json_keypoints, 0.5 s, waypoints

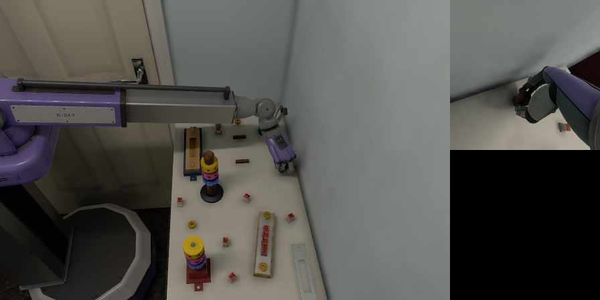R 882 -82 36, 0 0 -100, 47 -88 0, 25, tips 15 27 122, 24 66 123, 6 66 123, -8 30 73, -17 31 64. Base. Camera 590 -755 982, 8 63 -77, 99 -15 -2
{"arm": {"points": [882.1, -81.3, 156.3, 871.8, -62.0, 36.2, 892.7, -101.3, 36.4], "thumb": [15.1, 26.8, 121.8], "index": [24.3, 66.3, 122.8], "middle": [6.4, 66.4, 122.7], "ring": [-8.0, 29.8, 72.9], "little": [-16.7, 30.7, 64.2]}, "base": [0.0, 0.0, 0.000]}

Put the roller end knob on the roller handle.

{"arm": {"points": [811.8, -147.7, 219.5, 800.9, -137.9, 99.5, 822.8, -158.5, 99.5], "thumb": [17.8, 48.5, 114.3], "index": [22.6, 54.5, 120.0], "middle": [6.0, 55.5, 118.7], "ring": [-7.8, 27.9, 65.6], "little": [-15.5, 30.0, 58.8]}}
